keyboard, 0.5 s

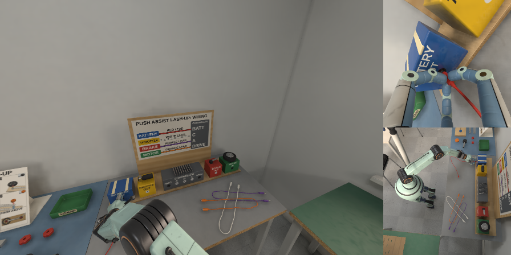R -404 690 514, -29 50 82, 15 87 -47, 8, tips 0 -9 129, 12 3 132, -12 6 132. Base. Head -19 23. Camera 739, 0 39 92, 100 0 0

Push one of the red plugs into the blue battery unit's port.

> a1 r2 s2 i6 j2 x8
